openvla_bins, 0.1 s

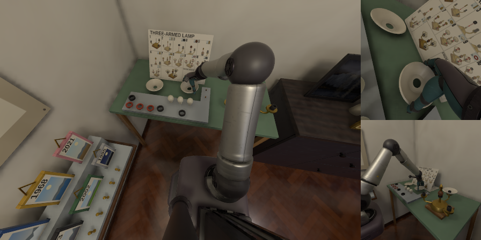R 62 -230 833, 0 50 87, -51 -74 43, 96, tips 16 -19 120, 21 114 121, 4 108 124, -12 104 121, -28 101 104. Base. Camera 1426, 0 -50 -87

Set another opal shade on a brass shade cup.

139 126 114 128 128 129 255 128 128 128 128 128 128 128 128 128 128 128 128 128 128 128 128 128 128
